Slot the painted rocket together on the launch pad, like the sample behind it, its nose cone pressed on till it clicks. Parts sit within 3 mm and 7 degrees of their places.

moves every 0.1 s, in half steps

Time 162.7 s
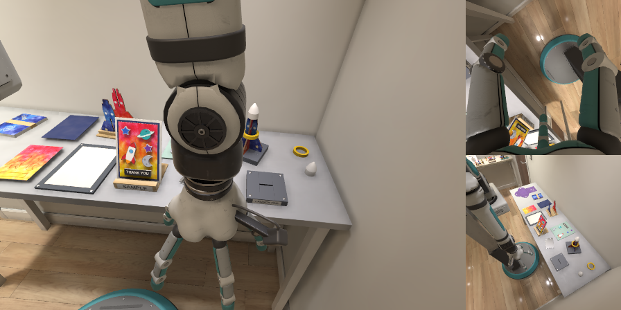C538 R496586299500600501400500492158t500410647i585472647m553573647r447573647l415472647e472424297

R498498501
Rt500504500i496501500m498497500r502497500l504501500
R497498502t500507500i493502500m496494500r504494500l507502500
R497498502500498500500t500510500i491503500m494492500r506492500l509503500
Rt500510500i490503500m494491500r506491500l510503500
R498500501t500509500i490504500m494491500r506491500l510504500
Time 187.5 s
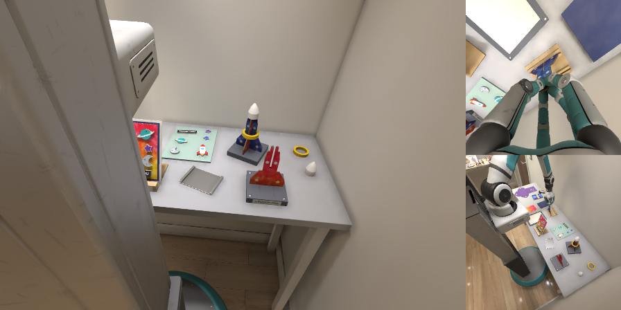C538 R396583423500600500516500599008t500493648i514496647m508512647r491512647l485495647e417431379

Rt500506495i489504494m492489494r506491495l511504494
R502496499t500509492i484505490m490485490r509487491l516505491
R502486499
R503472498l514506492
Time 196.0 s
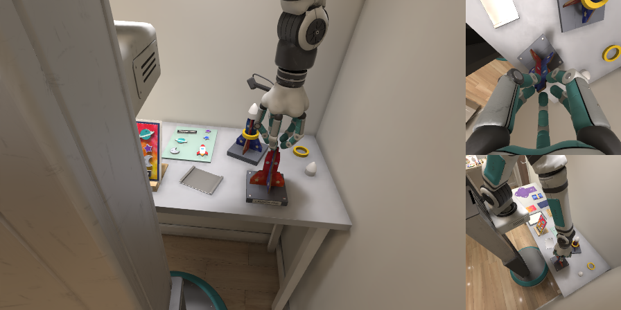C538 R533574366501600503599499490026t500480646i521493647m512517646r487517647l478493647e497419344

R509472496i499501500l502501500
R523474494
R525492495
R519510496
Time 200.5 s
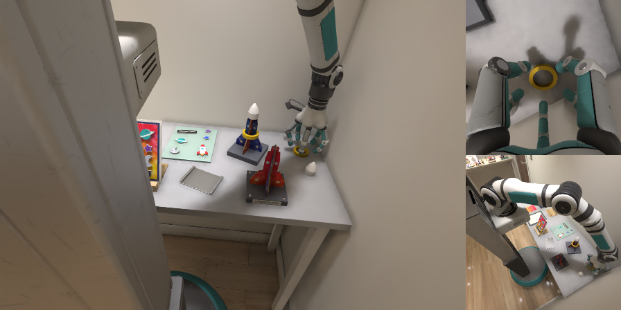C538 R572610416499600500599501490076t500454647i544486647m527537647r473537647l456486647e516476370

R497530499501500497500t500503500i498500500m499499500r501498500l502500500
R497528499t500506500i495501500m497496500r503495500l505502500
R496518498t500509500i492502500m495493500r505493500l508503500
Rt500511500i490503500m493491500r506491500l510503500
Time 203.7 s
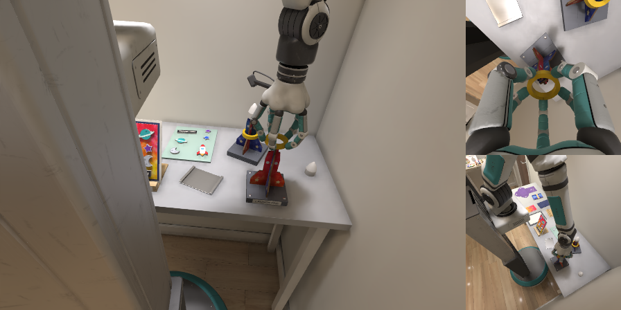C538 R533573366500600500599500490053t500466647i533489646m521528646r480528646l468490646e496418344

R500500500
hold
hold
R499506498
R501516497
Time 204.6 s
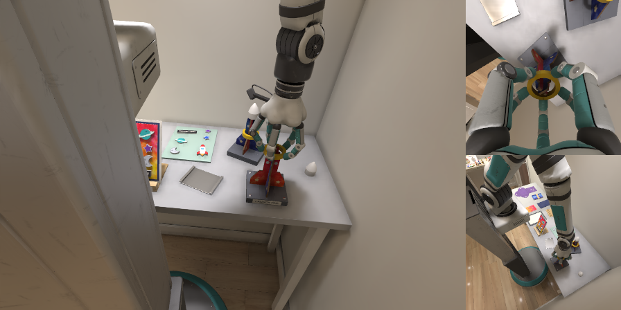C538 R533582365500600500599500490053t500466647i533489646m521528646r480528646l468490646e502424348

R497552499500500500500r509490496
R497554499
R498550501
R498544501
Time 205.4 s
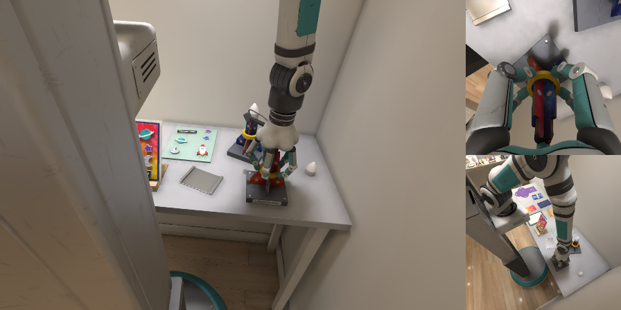C538 R533598366500600500599500490053t500467646i532489646m520528646r480528647l468490646e510436353

hold
R497502499t500507498i492503497m494492497r507492496l509503497
R497498499t500502499i497501499m498497499r502497499l503501499
Rt500499500i501500500m500501500r500501500l499500500
hold
Rt500499500i501500500m500501500r500501500l499500500
Rt500499500m501500500r500501500
Rt500497500i503499500m502502500r498502500l497499500
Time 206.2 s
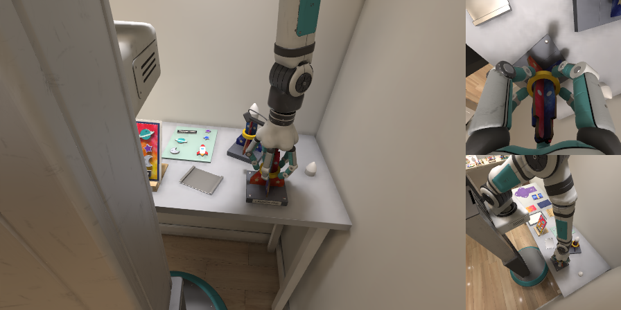C538 R532598366500600500599500490057t500464647i534489646m522530647r479530647l466490647e510436353

Rt500493500i506498500m504505500r496505500l494497500
Rt500493500i506498500m504505500r496505500l494497500
R499496498m502503500
R499486498m501501500
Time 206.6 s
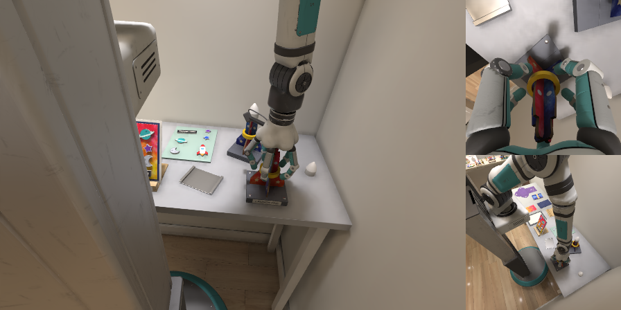C538 R532597366500600500599500490070t500457647i540487646m525535647r475535647l460487647e510436353

R499470498l499500500
R499444498
R500420500t500501500i499500501m499499500r501498500l501501500
R505408504t500505500i496501501m497496500r503495500l505502500
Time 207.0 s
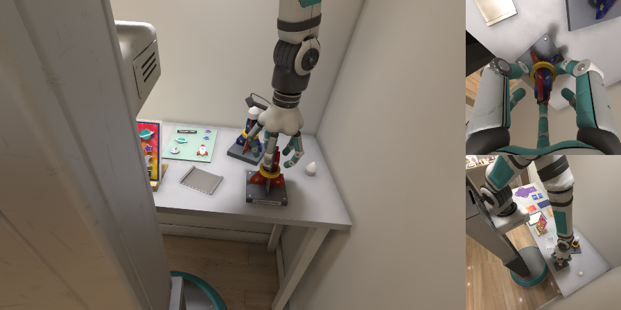C538 R533584366500600500599500490069t500458647i540487647m525534647r475535647l460487647e504427349

R516408509i496501500
R534430518t500505500i494502500m497496500r504495500l505501500
R552460527t500505500i494502500m497496500r504496500l505501500
R568500536t500503499i495502499m497496499r503496499l504501499
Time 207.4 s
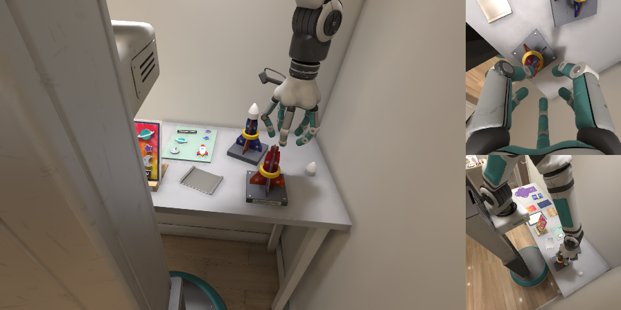C538 R541572370500600500599500490056t500464647i534489647m521529647r479529647l466489647e498420345

R579530541t500501500i499500500m499499500r501499500l501500500
R579552541t500501500i498501500m499499500r501498500l501501500
R573562540t500504499i494502498m497496498r504495498l505502498
R568570536t500501500i499500500m499499500r500499500l501500500
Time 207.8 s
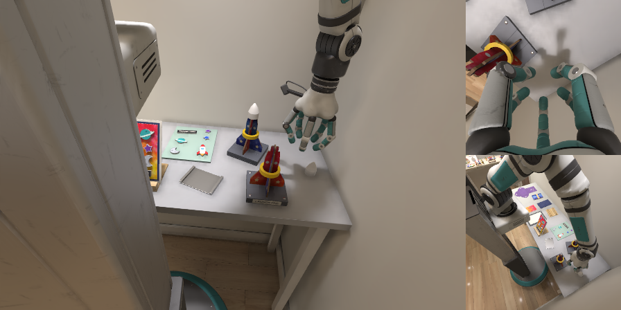C538 R558584379499600499599501490049t500467646i530490646m519527646r482526646l469490646e509433351

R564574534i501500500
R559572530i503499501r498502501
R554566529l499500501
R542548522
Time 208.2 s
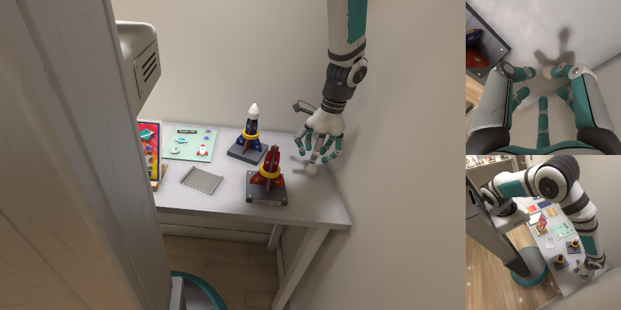C538 R571599386499600499599501490051t500466646i532490647m520527646r480527647l468489646e518452356

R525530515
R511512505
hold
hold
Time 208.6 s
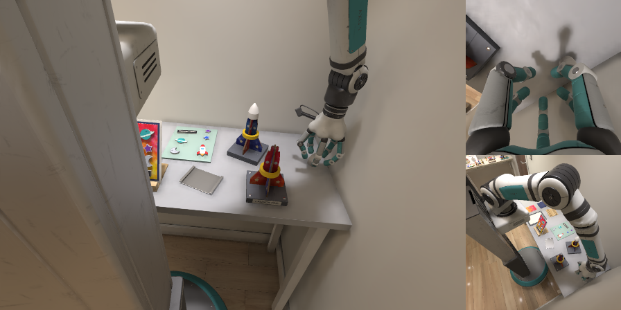C538 R573602387500600500599500490051t500466646i532490647m520527646r480527647l468489647e520457357

hold
hold
hold
R503496508501500497500
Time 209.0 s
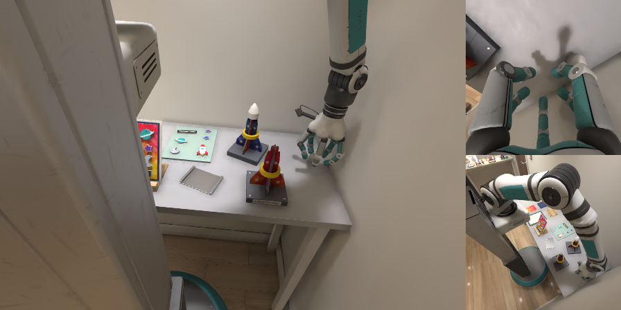C538 R573602387500600500599500490051t500466646i532490647m520527646r480527647l468489647e520457357

R506494520501500494500
R511490538500500490500
R517488554499500484500
R520494561499500481500
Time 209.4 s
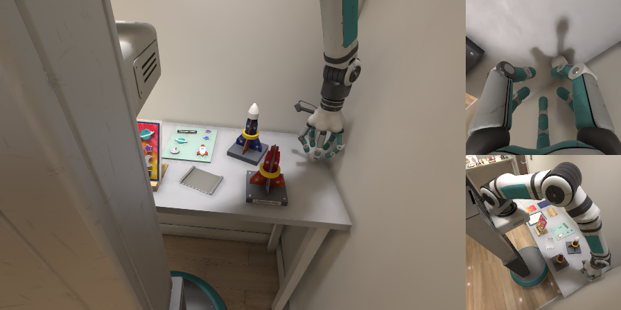C538 R577600397509600500599491490051t500466646i532490647m520527646r480527647l468490647e518458361

R519502557499500481500
R515504543500500486500
R511504527
R507502510501500497500
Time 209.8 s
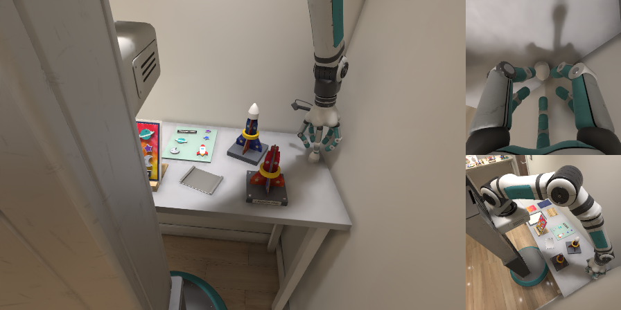C538 R580602405517599499598483490050t500466646i532490647m519524646r480527647l468490647e516462366

R504498502m502503501
Rm502504501
Rm503505501
R503498498
R504508499m503506501
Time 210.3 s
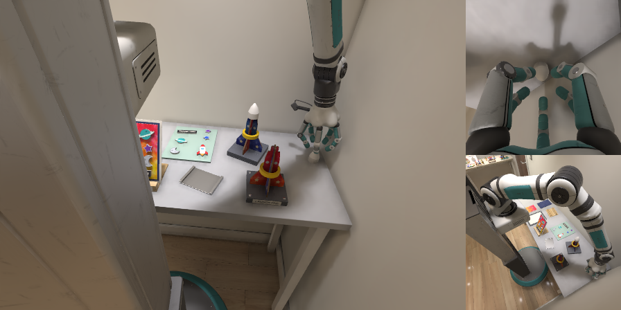C538 R580602405518598499598482490050t500466646i532490647m519525646r480527647l468490647e515462366

R506522498
R506544498m502506501
R505558497501502504500t500501500i498501500m498502500r501499500l502501500
R507552495t500504500i495502500m495497500r503496500l505502500
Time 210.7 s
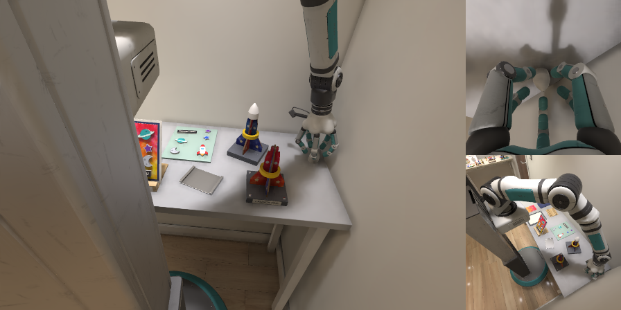C538 R580610406519598500598482491051t500466646i532490647m521526647r480527647l468490647e517469367

R507536495t500508500i492503500m493494500r505493500l509503500
R504518495t500510500i490503500m492493500r507491500l511503500
R501506494t500511500i489503500m492493500r507490500l512504500
Rt500510501i495501500m496497500r504495500l506502500
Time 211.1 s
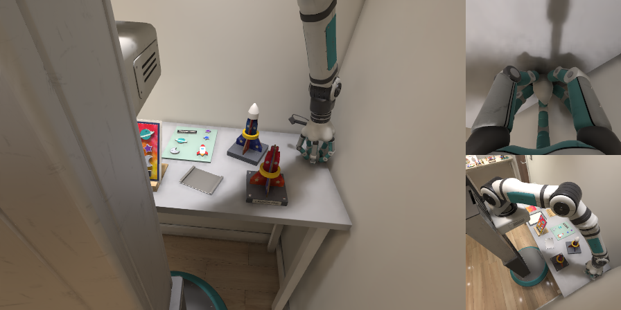C538 R581615405518598500598482490032t500475647i523493647m515518647r486519647l477492648e518474367

Rt500501500r502498499l503501499
Rt500505496i491503495m492491494r506491494l511503494
Rt500510493i483505490m487484489r511484489l518505489
Rt500515491i478507487m485480485r514480486l523507486
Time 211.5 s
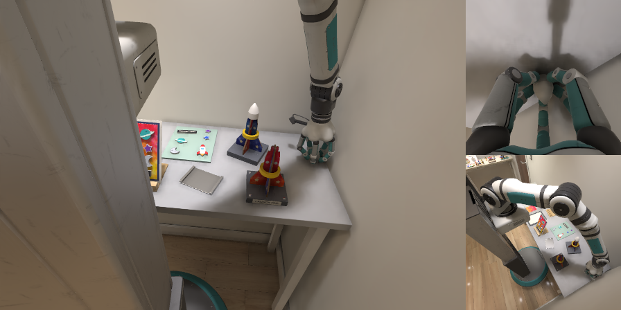C538 R581615405517599500598483490030t500476646i522493647m514518647r486518647l478493647e518474367

Ri480507488m486482487r514482488
hold
R498498497l521508487
hold
hold
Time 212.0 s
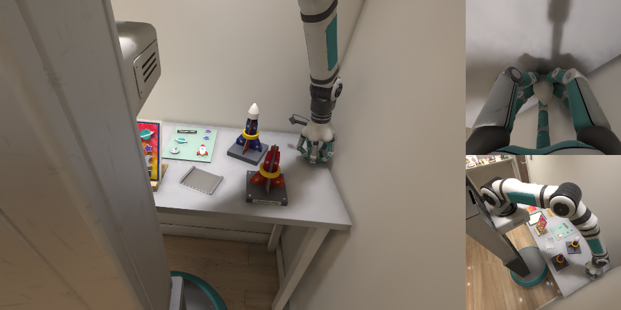C538 R581615405517599499598483490029t500477646i521493646m514517647r487518647l478493647e518474367

R499484498
R496468498
R494448495
R487434487
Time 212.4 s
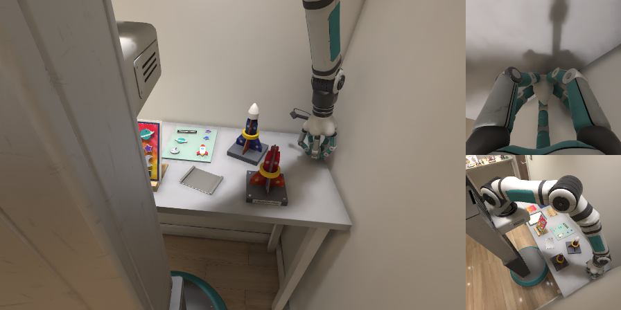C538 R580608405517599500598483490029t500477646i521493646m514517647r487518647l478493647e517469367

R469426473499500503500
R452426458499500506500
R443424452500500507500
R442422450500500507500
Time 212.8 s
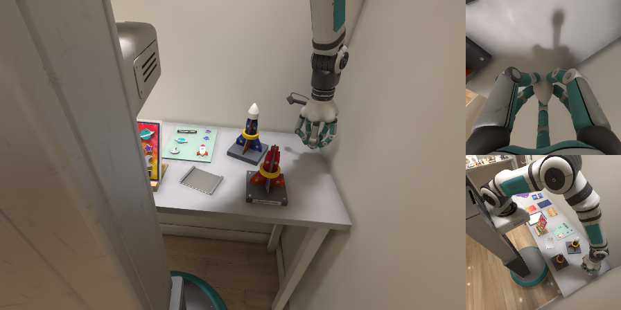C538 R570592396514599500599487490029t500477646i521493646m514517647r487518647l478493647e513450362

R442422450500500507500
R442422450500500507500
R442422450500500507500
R440424451500500507500
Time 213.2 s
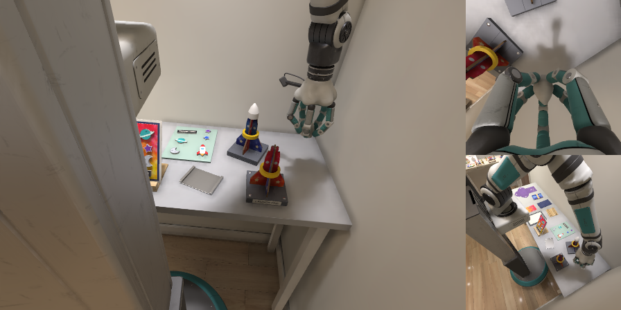C538 R558575386509600500599491490029t500477646i521493646m514517647r487518647l478493647e505431354

R439428450498500508500
R437436446500500510500
R428458440500500510500
R423484436500500510500
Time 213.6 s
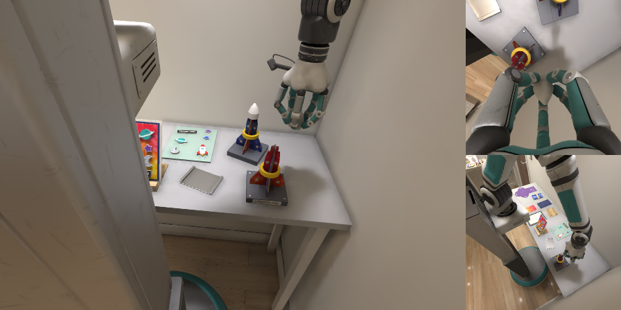C538 R543565374503600500599497490029t500477646i521493646m514517647r487518647l478493647e495417345

R428512440500500507500
R440530451499500506500
R465536470
R488530489499500503500i481508488m485483487r514483488l521506488
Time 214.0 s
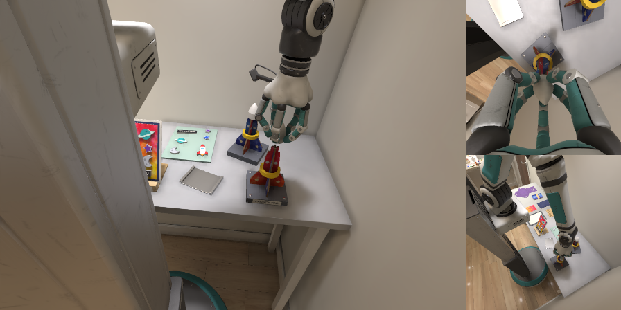C538 R533571365500600500599500490029t500477646i521493646m514517647r487518647l478493647e494416343

R499518498
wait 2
R497498499
R497498499
hold
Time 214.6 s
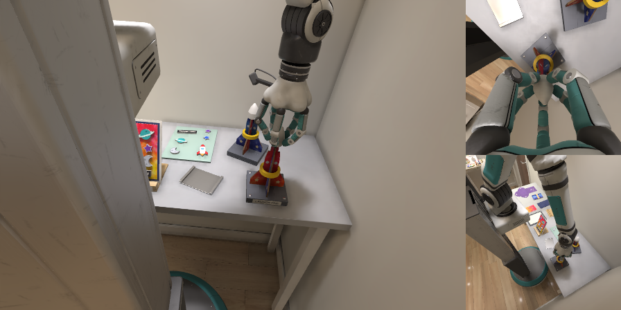C538 R533572366499600500599501490029t500477646i521493646m514517647r487518647l479493647e496417344

hold
R500500500
Rt500513493i481508489l521508488
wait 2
R497498499499500496500
R496498498498500489500
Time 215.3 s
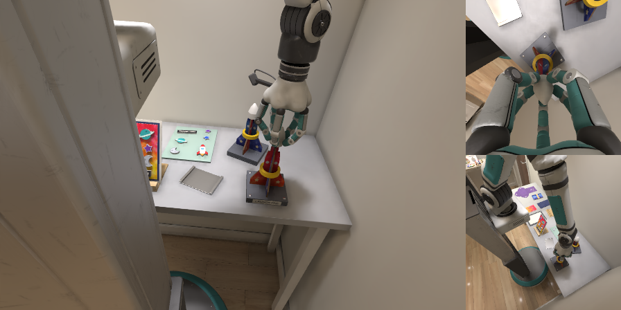C538 R533572366501600500599499490029t500477646i521494646m514517647r487518647l478493647e496417344

R494498499497500485500
R493500500499500484500
R494500502500500486500
R496498501499500488500
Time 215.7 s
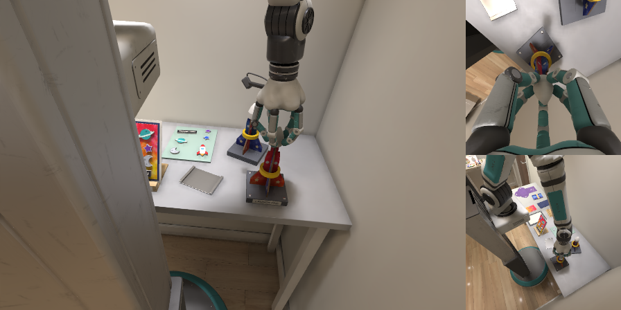C538 R532572366512599498599488490029t500477646i521494646m514517647r487518647l478493647e493416345

hold
hold
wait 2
R501504497
R501510497
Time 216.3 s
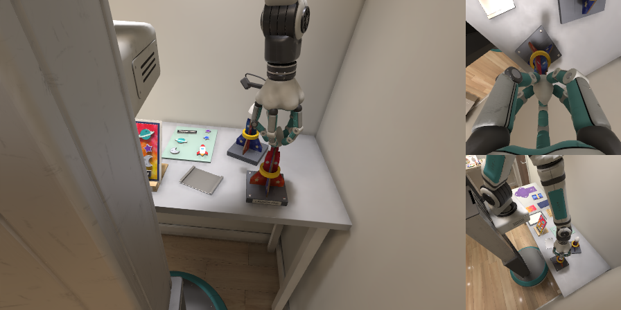C538 R532573366513599498599486490029t500477646i521494646m514517647r487518647l478493647e492416346

R499514498i481507489m486482487r515484488
R499516498
R497518499499500498500
R497516499
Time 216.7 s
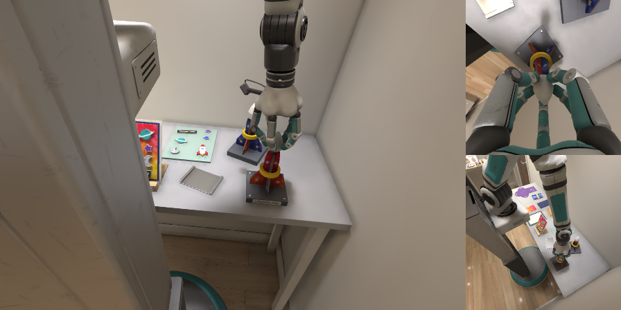C538 R532576366514599498599486490029t500477646i521493646m514517647r487518647l478493647e495418348

R497514499
R497514499
R497512499
R497512499
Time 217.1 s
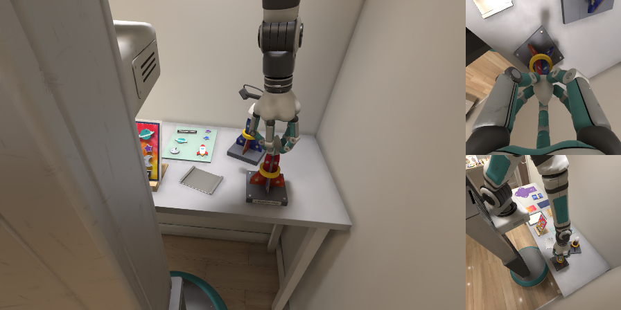C538 R532579366514599498598486490029t500478646i521493646m514517647r487519647l478494647e497420349

R499516498
R499518498500500500500i480506489m486483488r513482488l522506488
hold
hold
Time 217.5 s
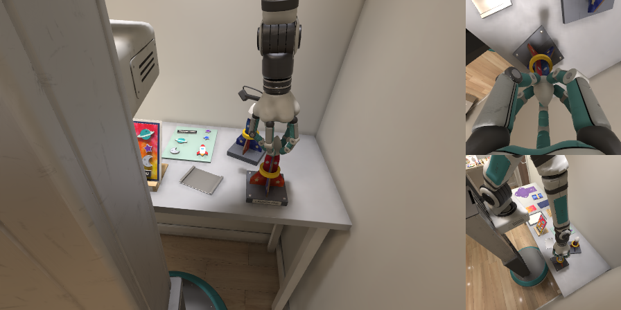C538 R532579366515599498598485490029t500478645i521494646m514518647r487519646l479494646e497421349

hold
Rt500506498i490503496m492491495r507490495l511503495
R502514499t500499500i499500500m500499500r501500500l501500500
R502512499i501500500m500501500r500501500l499500500
Rt500499500
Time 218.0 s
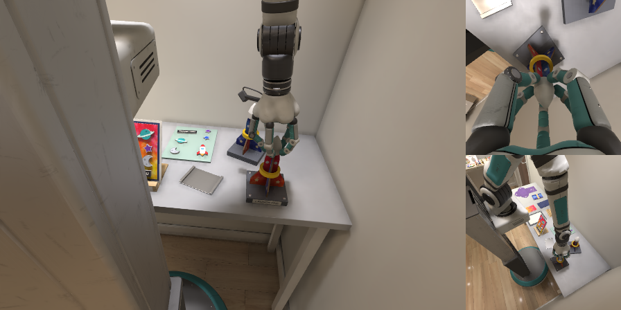C538 R532581366515599498598485490032t500477645i522493646m516519647r486520647l477494647e498422350

Rt500499500m500500499r500500499l499500500
R501498497t500499500i501500500m500500499
R501494497t500495500i505498500m503504500r497504500l496498500
R500488500t500489500i510496500m506509499r494508499l490496499
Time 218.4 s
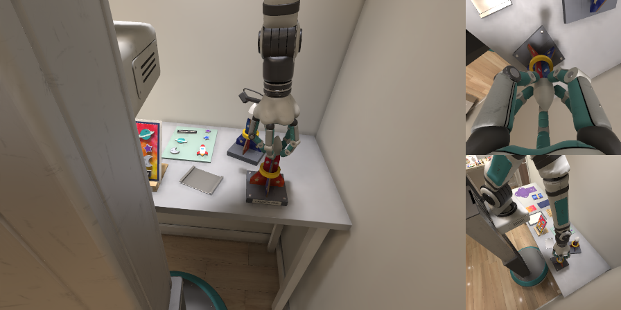C538 R533581366514599498598486490035t500475645i524493646m516520647r485521646l476493647e498422350

R500478500t500489501m505509500r494507500
R499466498t500494501m502506500r496504500l494497500
R498444497t500499501i502499501
R499424498
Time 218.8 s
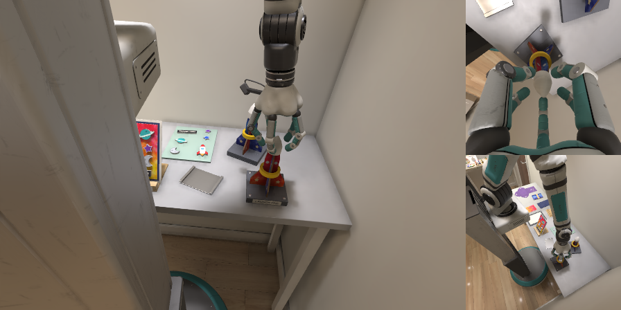C538 R533573366515599498598485490053t500466646i532490646m520528646r480527646l467490646e493416346

R497416499
R497420499
R497438499
R499462498
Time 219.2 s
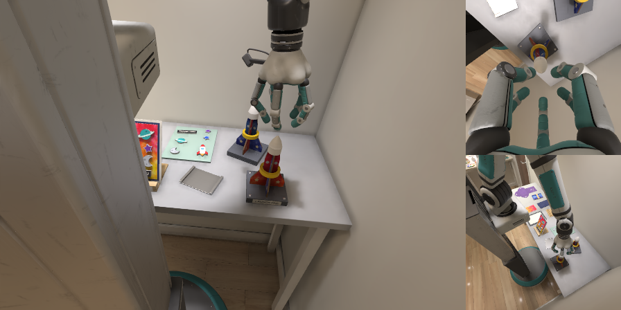C538 R532557366515599498598485490052t500466647i532490647m520528646r480527646l467489647e481407338

R500482500
hold
hold
hold
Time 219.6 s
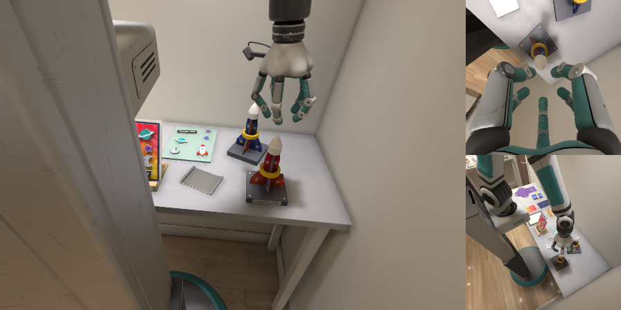C538 R532555366514599498598486490052t500466647i532490647m520528646r480527646l467489647e479406337

hold
hold
R501500497
hold
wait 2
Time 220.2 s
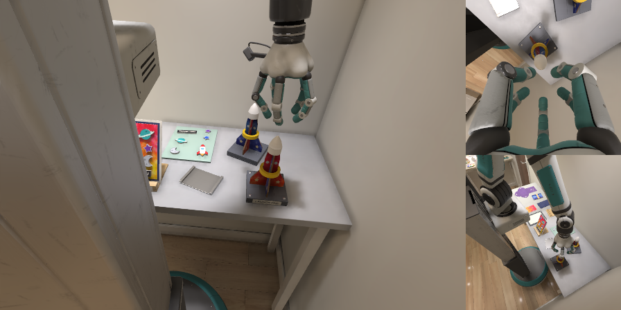C538 R533555365514599498598485490052t500466647i532490647m520528646r480527646l467489647e480406337

hold
hold
hold
hold
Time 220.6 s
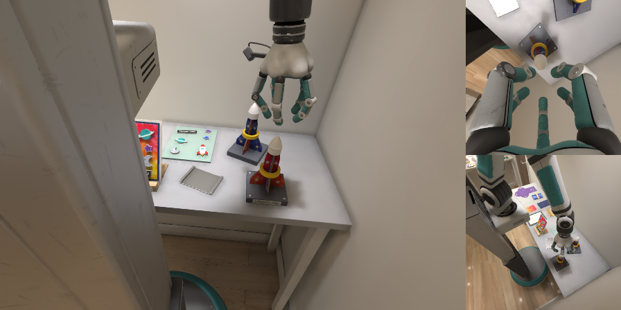C538 R533555366514599498598485490052t500466647i532490647m520528646r480527646l467489647e480406337

hold
hold
hold
hold
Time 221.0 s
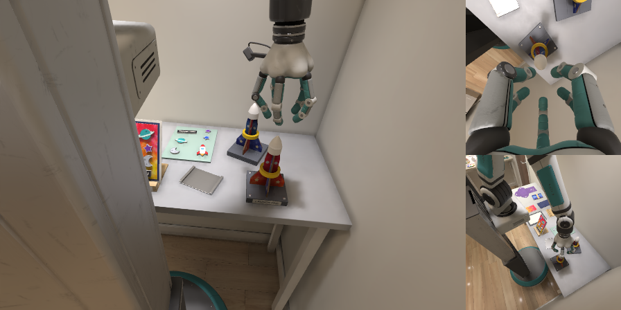C538 R533555366514599498598485490052t500466647i532490647m520528646r480527646l467489647e480406337

done
